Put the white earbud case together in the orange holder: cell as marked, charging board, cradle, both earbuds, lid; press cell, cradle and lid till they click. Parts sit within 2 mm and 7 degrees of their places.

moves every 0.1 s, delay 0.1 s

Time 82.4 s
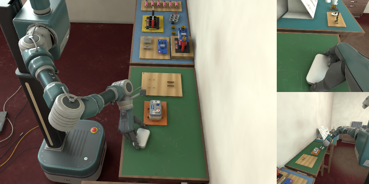C548 R498759425552583482467500406061t515495624i515598626m506544574r490540566l479539560e437685402

Ri500487502m500500497l501500497
Rm500500497r500500497
Rm500500497r500500497l501501497
Rm500500497r500500497
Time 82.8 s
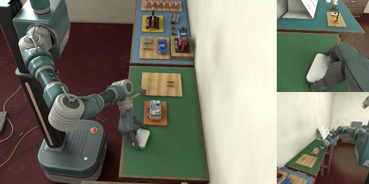C548 R498759425552583482467500406058t515496625i515596626m506544570r490540562l479539556e437685402

Rt499513501m500500497r500500497l500500498
R499497501m500500497r500500497l500500498
R499493501
R500484502t500513502m500500497r499501498l500501498
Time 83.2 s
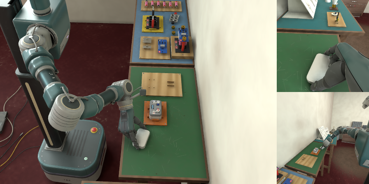C548 R498757425552584482467500406058t515497625i515596626m507544566r491540558l479540553e436685401

R500475503
R500466509500498500500
R500460518500496500500m500501499r500501499l500501499
R501463530500494499500e508483504
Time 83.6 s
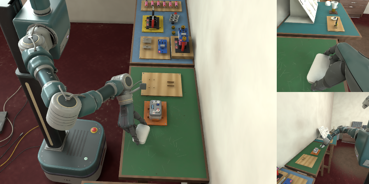C548 R498746427552584483469500405058t515497625i515596626m507544563r490541557l479541552e435680401

R501475542500491500500e520485512
R502488549500489500500t501512501i500488502r500502499e528485518
R503499551500488500500e532490523
R504504547500489500500e532488526
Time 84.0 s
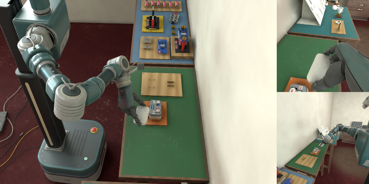C548 R499738448555583492485500401058t515497625i515597626m507545563r490543556l478542551e447674409

R506505538500491500500e527490524
R507505526500494500500
R508506515500497500500
R506505507
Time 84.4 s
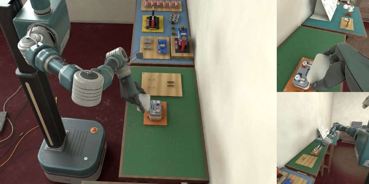C548 R502740460555583497494500400058t515497625i515597626m507545563r490543556l478542551e456672417

R502502503501499500500
hold
hold
hold
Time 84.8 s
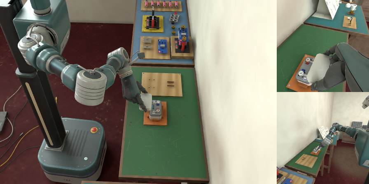C548 R503741461555583498495501400058t515497625i515597626m507545563r490543556l478542551e456672417

R507501500
R514503500
R518505500500500499500
R519506500
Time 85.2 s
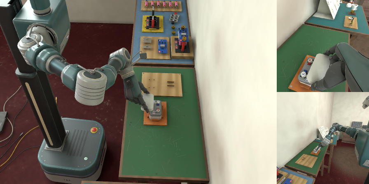C548 R508742461555583498495501400058t515497625i515597626m507545563r490543556l478542551e457673418

R517506500
R513506500
R506506500
R502506501
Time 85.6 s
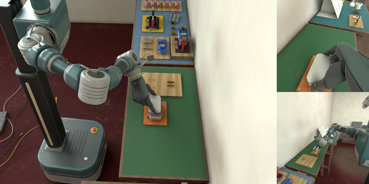C548 R514745460556583498495501400058t515497625i515597626m507545563r490543556l478542551e459675420

R500506501
R499505501t500509502i500491502
Rt500503501i500497501
Rt500499500i500501500
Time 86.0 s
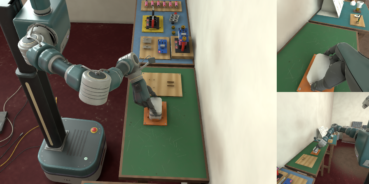C548 R514747460556583498495501400059t515496625i515597626m507545563r490543556l478542551e459676420

hold
Ri500501500
Rt500501500
hold
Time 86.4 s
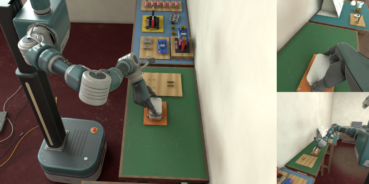C548 R514747460556583498495501400062t515495625i515599626m507545563r490543556l478542551e459676420

hold
R499494501
R499489501t500507501i500495501m500499511r500497510l501498508
R500488502t501528502i501474503m500499509r500497508l501498507
R500491502t502547497i502455499m500500503r500499503l500499503
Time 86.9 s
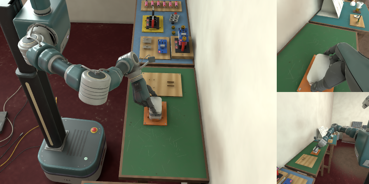C548 R514744460556583498495501400058t515497625i515597626m507543569r490541561l479540555e458674420

Rt503552493i503448495m500500497r500500497l500500498
R499498501
Rm500500497r500500497l501501498
Rt502549493i505447495m500500497r500501497l501501498
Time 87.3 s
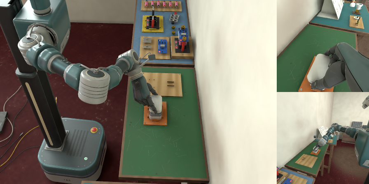C548 R514743461556583498495501400054t516502626i513598626m507544567r490540560l479540555e458673420

Rm500500497l500501498
hold
Rt501547493i505445495m500501498r499501498l500501498
R499500501
R499504501
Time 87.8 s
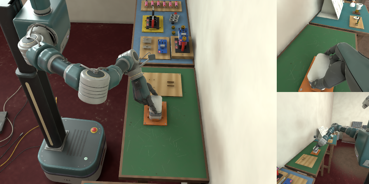C548 R514743461556583498495501400054t515502626i514598626m507544564r490542557l479541552e458674420

R500507501
R501509501
R502509501
R502508501
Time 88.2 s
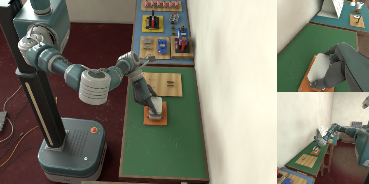C548 R515747461556583498495501400054t515502626i514598626m507545563r490542556l478542551e459676421

R501507501t500547493m500501499r500501499l500500499
R500506501
hold
hold
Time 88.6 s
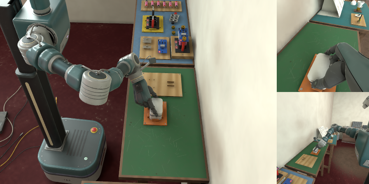C548 R515747461556583498495501400055t515502626i514599626m507546563r490543556l478542551e459676421

R500507501
R499508501
R499510501
R500512500t498546493i505443495
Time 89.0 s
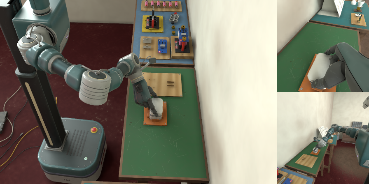C548 R515748461557582498495502400055t516502626i514599625m507546562r490543556l478542550e459677421

Rt502549492i504446496
hold
hold
hold
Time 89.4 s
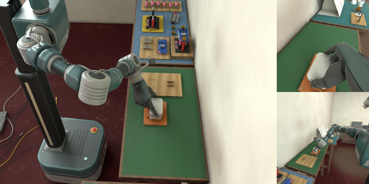C548 R515748461557582498495502400055t518503626i515599625m507546562r490543556l478542550e459677421

R501500500t500525500i501472503
R500489500t499500500i500499500
R498474501t500499500i500501500e497483499
R492460502t498499500i500496501m500498512r500497510l501497509
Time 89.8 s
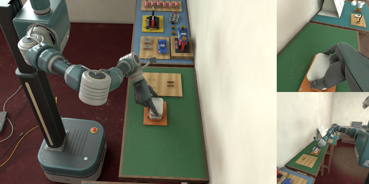C548 R515741461556583498495501400059t518500626i515602625m507545563r490542556l478541551e459673420

R483456503t498511501i500483503m500498509r500498508l501498507
R478460502t499525500i501472503m500499504r500500503l501500503
R478466502t501531500i501471502m500500497r500500497l501501498e488473495
R481472502r500500497e489471498
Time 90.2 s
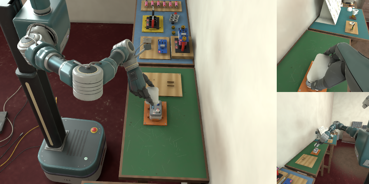C548 R507726461556583498495501400055t516500625i515597626m507543570r490541561l479540556e454663417

R486479503i501471501m500500497r500500497l500500498e492479500
R490487502m500500497l500500498e494486500
R495494501m500500497r500501497l500500498
R498498501
